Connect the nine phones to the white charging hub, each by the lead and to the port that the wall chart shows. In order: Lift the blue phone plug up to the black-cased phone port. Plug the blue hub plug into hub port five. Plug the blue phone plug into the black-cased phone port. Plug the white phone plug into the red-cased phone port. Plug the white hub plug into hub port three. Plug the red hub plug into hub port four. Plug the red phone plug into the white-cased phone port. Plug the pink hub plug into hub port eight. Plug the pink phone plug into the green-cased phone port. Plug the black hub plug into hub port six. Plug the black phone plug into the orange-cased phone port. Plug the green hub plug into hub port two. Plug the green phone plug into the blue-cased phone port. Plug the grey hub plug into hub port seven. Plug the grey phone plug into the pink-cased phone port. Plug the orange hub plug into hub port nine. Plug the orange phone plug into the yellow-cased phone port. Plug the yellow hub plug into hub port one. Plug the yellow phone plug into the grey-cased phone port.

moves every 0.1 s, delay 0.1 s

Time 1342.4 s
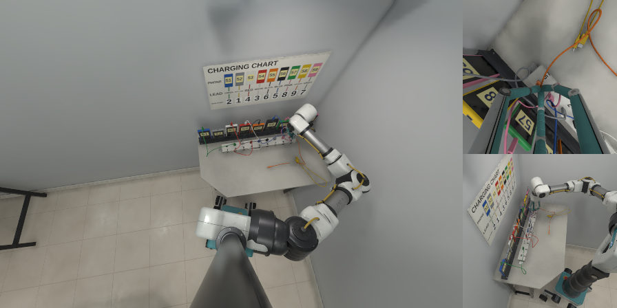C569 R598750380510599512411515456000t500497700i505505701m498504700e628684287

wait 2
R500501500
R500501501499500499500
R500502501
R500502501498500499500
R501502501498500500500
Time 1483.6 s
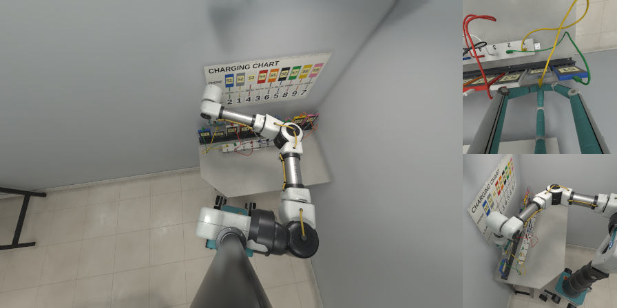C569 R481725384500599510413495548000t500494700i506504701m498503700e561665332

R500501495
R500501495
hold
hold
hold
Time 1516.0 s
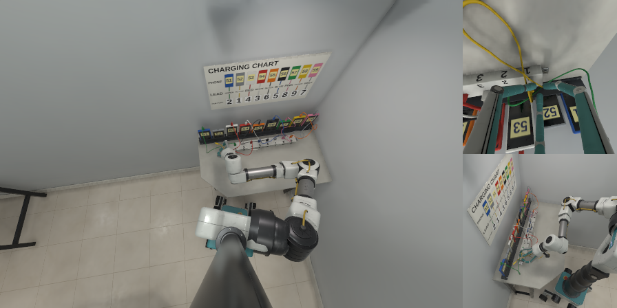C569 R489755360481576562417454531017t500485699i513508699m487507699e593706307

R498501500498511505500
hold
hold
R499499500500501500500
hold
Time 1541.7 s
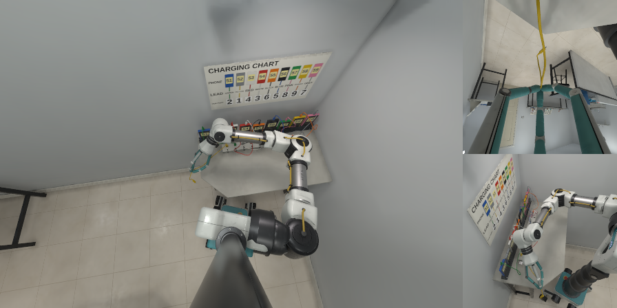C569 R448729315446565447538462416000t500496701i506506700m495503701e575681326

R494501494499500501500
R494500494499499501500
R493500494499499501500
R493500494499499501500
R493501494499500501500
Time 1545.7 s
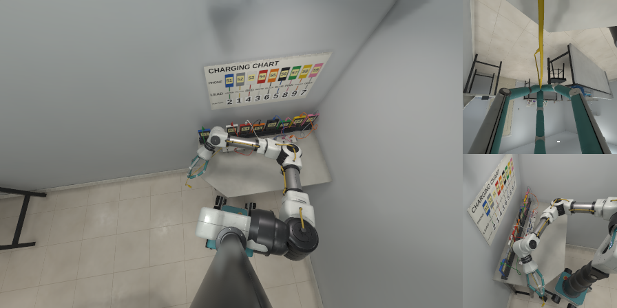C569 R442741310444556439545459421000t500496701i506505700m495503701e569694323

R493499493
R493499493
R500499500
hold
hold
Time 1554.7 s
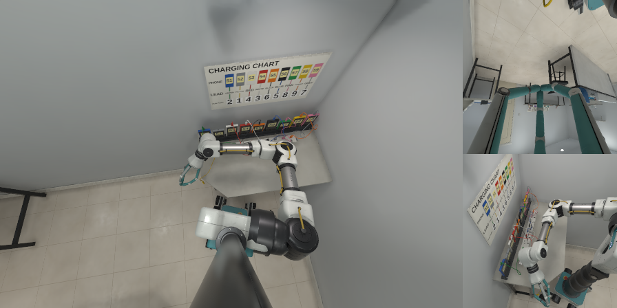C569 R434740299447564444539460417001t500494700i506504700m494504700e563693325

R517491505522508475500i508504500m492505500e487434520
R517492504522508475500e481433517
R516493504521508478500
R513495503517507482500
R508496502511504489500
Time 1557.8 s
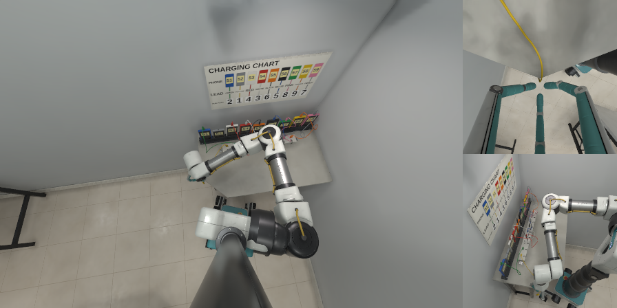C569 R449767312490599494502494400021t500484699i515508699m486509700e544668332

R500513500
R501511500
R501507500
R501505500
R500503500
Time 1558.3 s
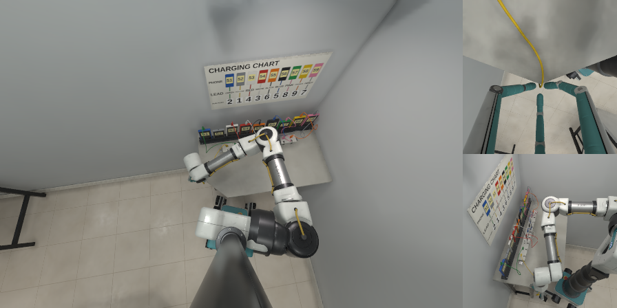C569 R450772313492600495502495400021t500484699i515508699m486509700e542671331

hold
hold
Rt500502500i498499500m503498500
Rt500505500i496498500m504497500
Rm504497500
Rt500505500i496498500m505497500
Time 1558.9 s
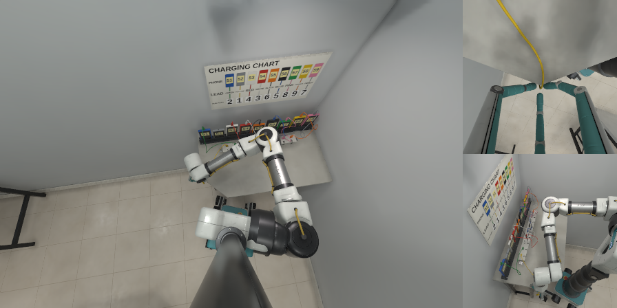C569 R450773313492600495502495400016t500486699i513507699m488507700e542671331

Rt500505500i496498500m505497500
Rt500505500i496498500m505497500
Rt500505500i496498500m505497500
Rt500505500i496497500m505497500
Rt500506500i496497500m506497499
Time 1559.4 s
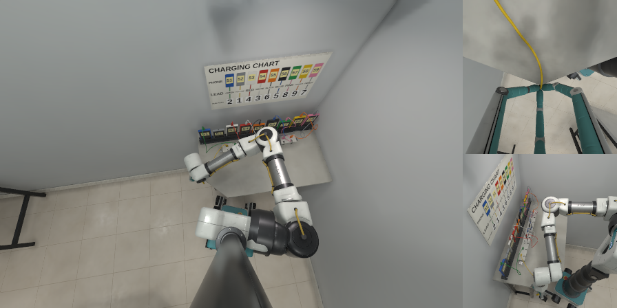C569 R450773313492600495502495400002t500493700i508505700m495503700e542671331

Rt500507500i495497500m506496499
Rt500508499i494496499
Ri493495499
Rt500509497i493495497m508494496
Rt500513494i487492494m514491493
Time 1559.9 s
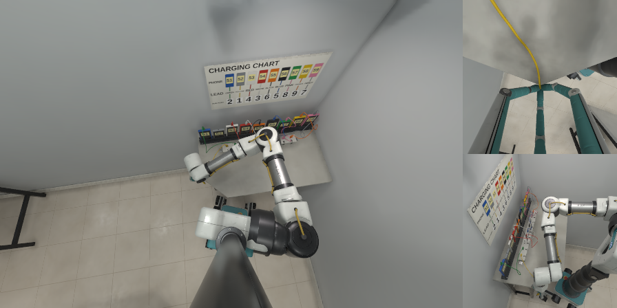C569 R450773313492600495502495400000t500495702i507505702m495504702e542671331

Rt500517493i483489492m518489491
hold
hold
hold
hold
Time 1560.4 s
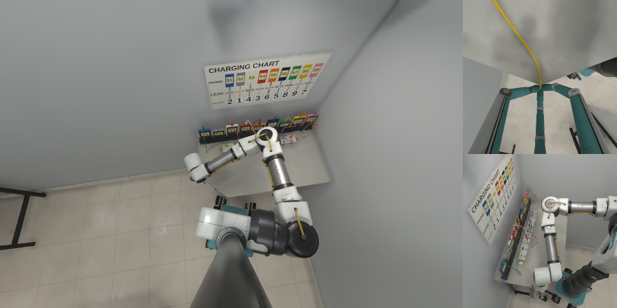C569 R450773313492600495502495400000t500496701i507505701m496503701e542671331

R500497499
R500495499
R500491500
R500489500
R500485500
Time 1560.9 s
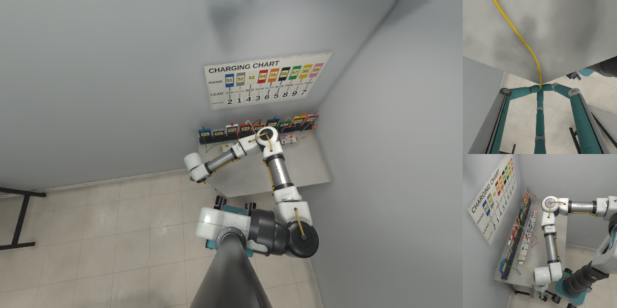C569 R450771313492600495502495400000t500496701i507505701m496503701e542670331

R501483499500500501500
R501480499499500501500e506488502
R501479500499500502500e508488502
R501477500498500502500e508488502
R501478500498500502500e510490502
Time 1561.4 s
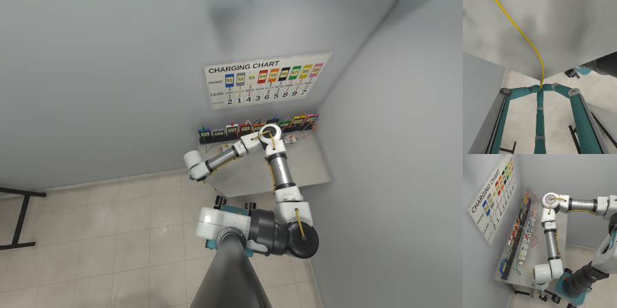C569 R451765313491599495502495400000t500496701i507505701m496503701e544666332

R502480500498500502500e511489502
R501482500e507492501
R500488500e507495501
Re502500500
hold
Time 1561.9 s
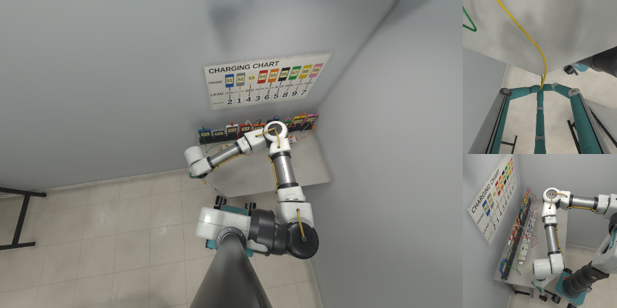C569 R451757313488599493502493400000t500496701i507505701m496503701e548663333

R499500499500500500500
hold
hold
hold
hold
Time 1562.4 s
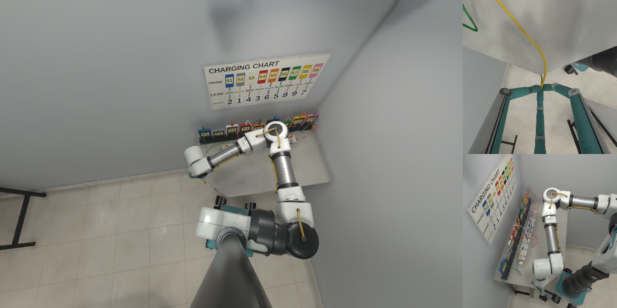C569 R451756313488599492502493400000t500496701i507505701m496503701e548663333

R500495499500500501500
R500489500499500501500
R500480501498499503500
R501474501498498503500
R501468501497498504500
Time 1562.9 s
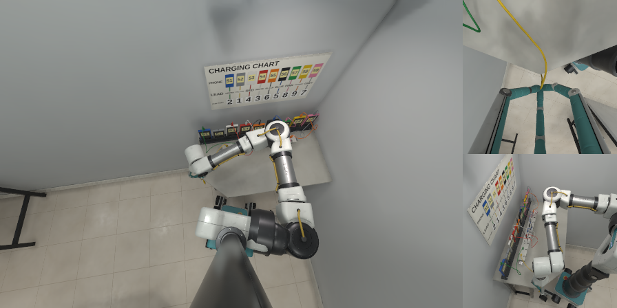C569 R451754314486599491503492400000t500496701i507505701m496503701e550662333

R502465501497498505500
R502465501497497505500
R504467502497496505500e519486500
R505469504497495504500
R507471505497494504500
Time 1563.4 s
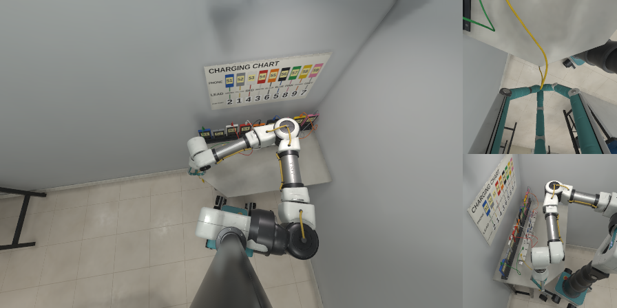C569 R452739314480597487507488401000t500496701i507505701m496503701e557657333

R508474505497493503500
R509475506498493502500
R512475506499491501500
R516474506500489500500
R522475507501487498500
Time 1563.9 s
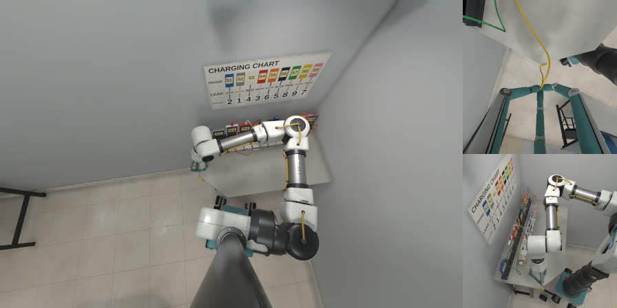C569 R456727316477595481518485403000t500496701i506505701m496503701e564652333

R526476507503485497500
R532482508504483497500
R537488508504481498500
R544495509504480498500e533493492
R549498511505478498500
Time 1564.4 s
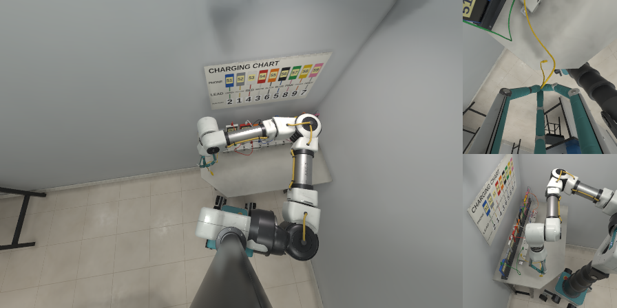C569 R471719320484597481542489410000t500496701i506505701m496503701e575647330

R552500511505477498500
R553500511504476498500
R553500510504476498500
R552500510503477497500
R550501510503478497500e534497484
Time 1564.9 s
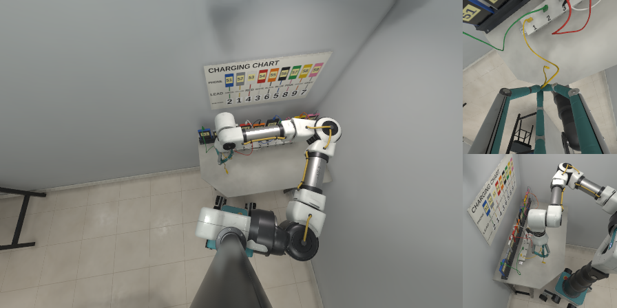C569 R491718325491598483567493427000t500496701i506505701m496503701e588646326

R546502509503479497500
R540504508502482498500
R534507505501485498500
R524512502500488499500
R514515499500491499500
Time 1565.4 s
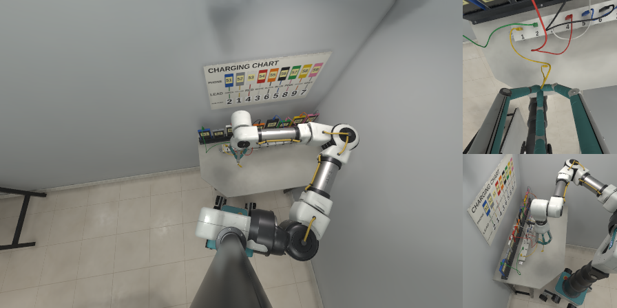C569 R511720329499599485586493449000t500496701i506505701m496503701e601647320

R500519493
R489520488500497499500
R482521485499499499500
R479521484
R478522483499500500500
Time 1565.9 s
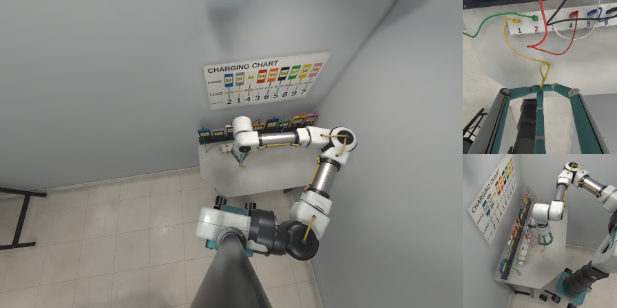C569 R512729326501599484590492457000t500496701i506505701m496503701e599653321

R478523482499500501500
R478523482498500501500
R478524482497500500500
R479524483497500500500e482515507
R480524484497500500500
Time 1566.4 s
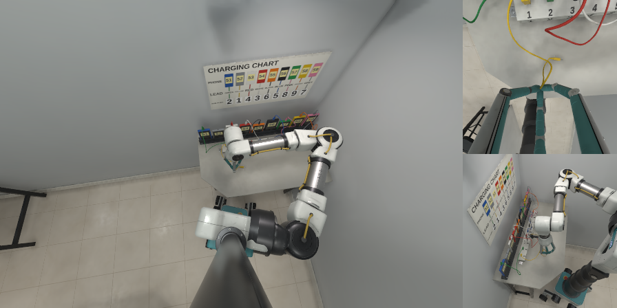C569 R504738319501598482590491457000t500496701i506505701m496503701e593659324

R481523484498500500500
R481525483497500500500
R480525483497500500500
R481525484497500500500
R484524486497500500500
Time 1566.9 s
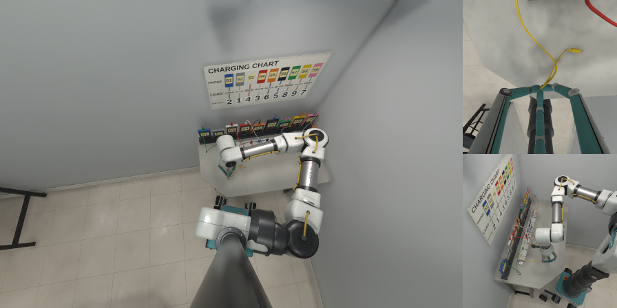C569 R496749312501597477590489458000t500496701i506505701m496503701e585667327

R486524487
R489523490498500500500
R490521491498500500500
R492516494
R494512495
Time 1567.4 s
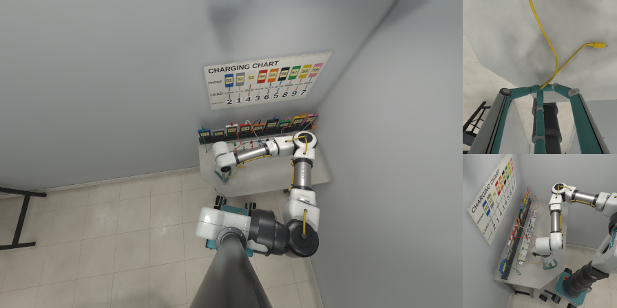C569 R490760307502596473590487458000t500496701i506505701m496503701e579675327

hold
hold
hold
hold
hold
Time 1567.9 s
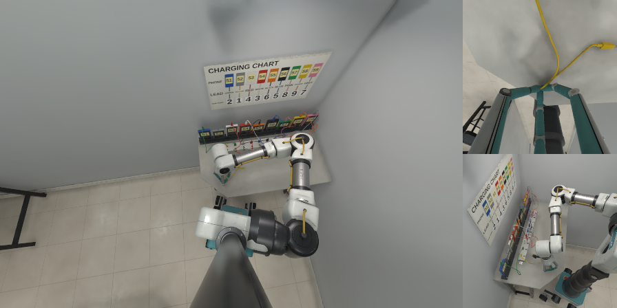C569 R489763306502596473590487458000t500496701i506505701m496503701e578677327

hold
Rt500512495i487491494m514491493
Rt500498497i499498496m501499496
Rt500483498i512505498m487507498
Rt500478499i516509499m481510499
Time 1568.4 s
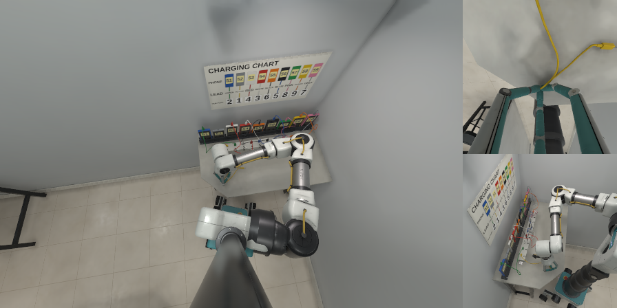C569 R489763306501596473590487458000t500495700i506505700m496503700e578677327

Rt500481501i516509501
Rt500493500i507504500
Rm498501500
Rt500501500
hold
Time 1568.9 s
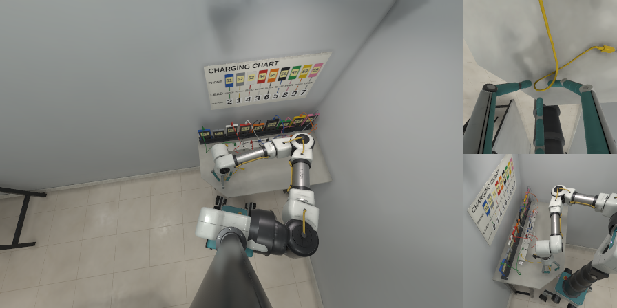C569 R489763306501596473590487458041t500473699i523513699m477513699e578677327

hold
R499497499500501500500
R498493498
R498488496501502500500
R498483495502503500500
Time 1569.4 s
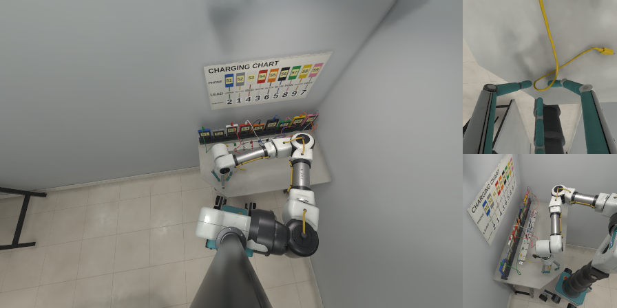C569 R489762306501596473590487458040t500473699i523513699m477513699e578677327

R499479494502506499500
R500475496503511499500
R502473499503519499500
R505470502503529499500
R508468504503537499500
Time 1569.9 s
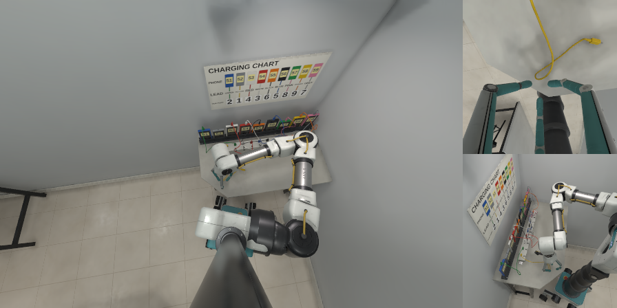C569 R489754304499597476584488447040t500473699i523513699m477513699e581673327

R509467506502541499500
R508470505501538500500
R506475505500532500500
R503482503499523500500
R501490501
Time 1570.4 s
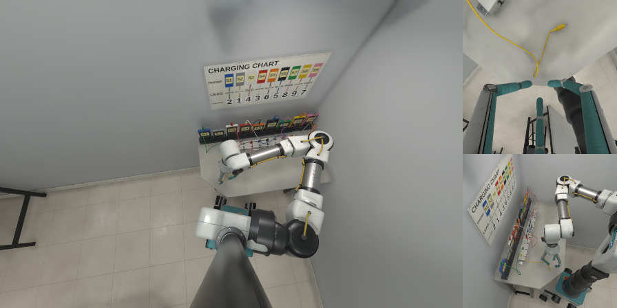C569 R492741307488598483544490411040t500473699i523513699m477513699e592667324

hold
hold
hold
R500500501500508498500t500506500i496498500m505498500e500495500
R502502502500517495500t500511500i491495500m509495500
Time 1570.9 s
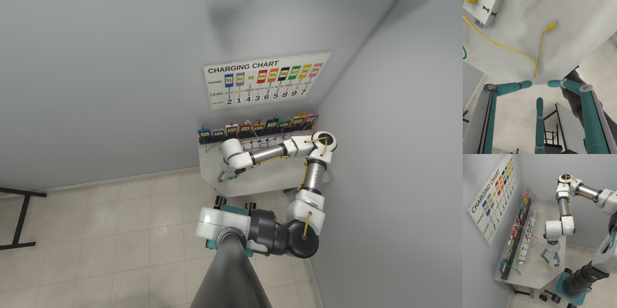C569 R492738308486598484533489406040t500474699i523513699m477513699e594666323

R506504504500531492500t500511500i491495500m510494500
R508506505500540490500t500505500i497498500m504498500
R510507506501546490500t500502500i497498500m503498500
R510507507501547491500t500506498i493496498m507496498
R510507506502547491500t500501500i499500500m501499500
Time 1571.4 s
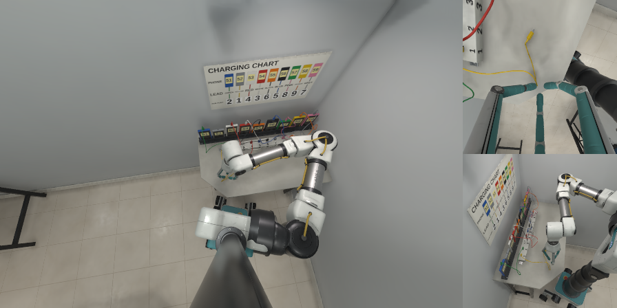C569 R496741310491599490482488402017t500486699i514508699m487507699e593665323

R509507507502547492500i500500501
R509507506503547492500
R509507507503547493500
R510506507503548495500
R510505508502549496500
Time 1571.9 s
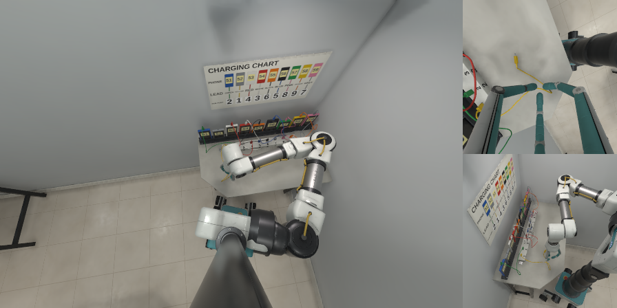C569 R501744314498600497422497437015t500486699i512507700m488507699e593667323

R510503508502549498500
R510502509501548499500
R510502509500547499500
R510502509500547499500
R509501509500546500500
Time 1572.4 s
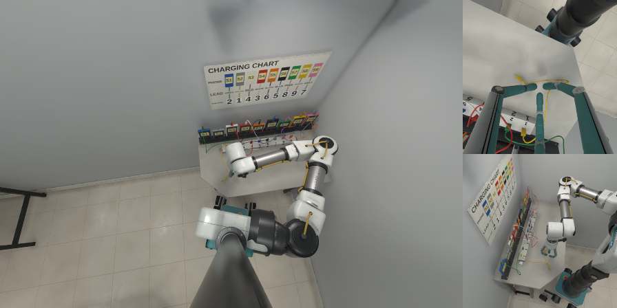C569 R506746318500600500400500505015t500486699i512507700m488507699e597671321

R509501508500546500500
R510502509500548500500
R510502509500548500500
R508501508500542500500
R507501506500532499500
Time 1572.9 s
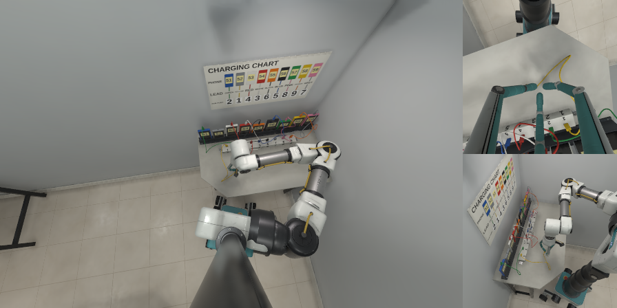C569 R511747322499600500427500568015t500486699i512507700m488507699e602676317

R503500503500518499500
hold
R499499499500502500500
R499499499
hold
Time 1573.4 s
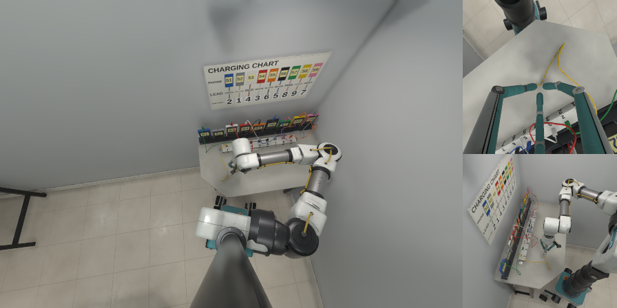C569 R512747324500600500444500583015t500486699i512507700m488507699e603678315

R499499499500501500500
R500501500500505499500
R501503501500511498500
R503506504501520497500
R505508506501529496500
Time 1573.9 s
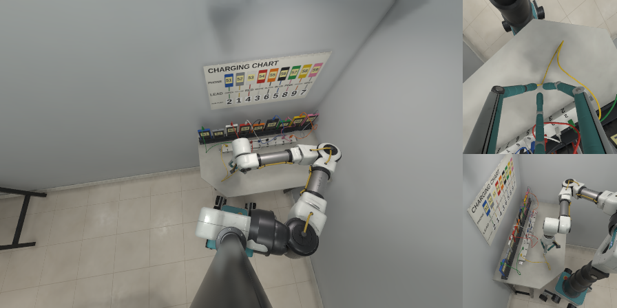C569 R513748324501600500454501589015t500486699i512507700m488507699e603679315

R506510507502536495500e497507499
R507511507502539494500
R506512507503538494500
R507512506503537494500
R507511506504537494500
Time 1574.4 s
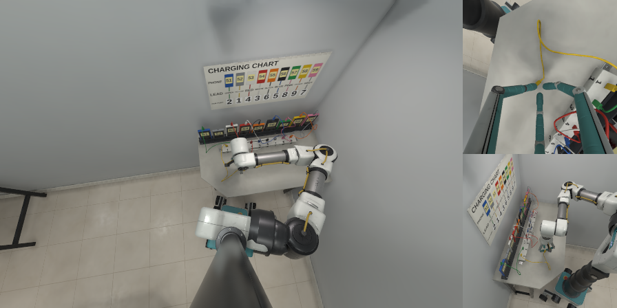C569 R516753328508600500502500600015t500486699i512507700m488507699e601682315

R507510506505536495500e497503500
R505508505505529496500e498491504
R503506504504521497500e500489504
R501503502502512498500
hold
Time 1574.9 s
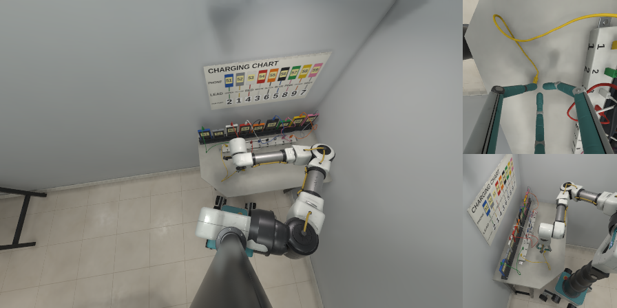C569 R520757330515599500544493589015t500486699i512507700m488507699e599682316

hold
hold
R498498496500504500500
R498498493500509500500
R498498491500513500500
R498498491500513499500
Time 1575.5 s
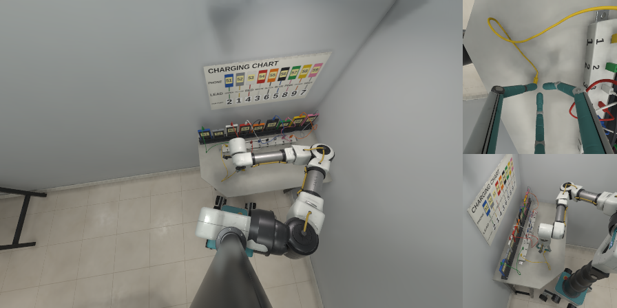C569 R520757329515599499552493585015t500486699i512507700m488507699e599683316

R498498494500509499500
hold
hold
hold
R497503499499501494500e488491510
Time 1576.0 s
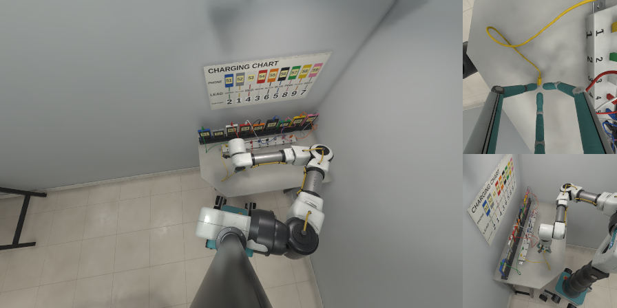C569 R519757327516599498561492579015t500486699i512507700m488507699e598684316

R495507499498502487500e471481522
R493511500496503480500e452471532
R492512501496504477500e441467533
R493513500496504476500e433465530
R494514500496504476500e430468524
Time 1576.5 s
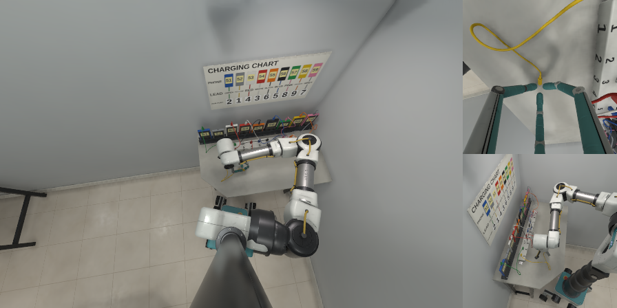C569 R519760327537592492560482578015t500486699i512507700m488507699e584676325

R495514500497503479500e437477516
R496514500498503483500e446484510
R498513499499501490500e468495504
R499511499e485501501
R500508499500500499500e495503500
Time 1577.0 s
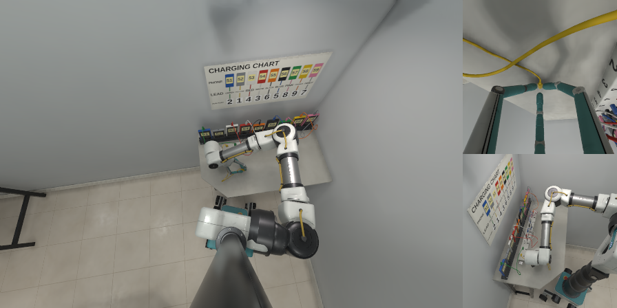C569 R520766326560579487557469576015t500486699i512507700m488507699e559667332

R500506499e499505499
Re499502500
R499502500m502499500
Rm504498500
hold
